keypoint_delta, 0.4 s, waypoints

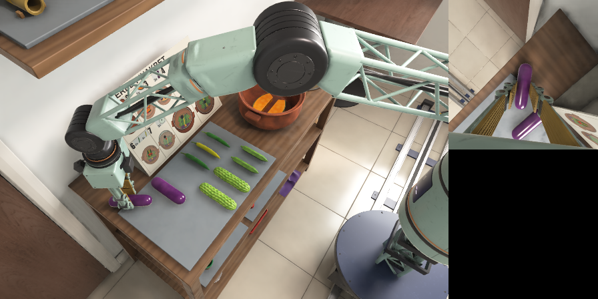R -312 887 456, 1 100 0, -2 0 100, 36. Camera 1703, 0 81 59, 100 1 0

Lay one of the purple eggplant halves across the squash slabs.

R505477502500500509500500491
